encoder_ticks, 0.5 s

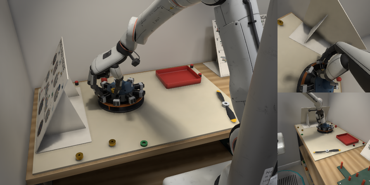R joints -13 24 101 38 43 -113, 648 244 101, 20 -5 -98, 25 97 0, 43, tips 23 31 178, 34 95 178, 9 95 178, -14 57 94, -31 56 85. Torso joints 508. Base. Camera -248 371 628, 82 -24 -52, -29 -96 -2
1897,2320,3199,2477,2540,765,43,23,31,178,34,95,178,9,95,178,-14,57,94,-31,56,85,508,0,0,2048

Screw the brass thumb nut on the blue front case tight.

1943,2334,3179,2470,2578,718,36,22,39,176,34,96,178,9,96,178,-14,57,94,-30,56,85,508,0,0,2048
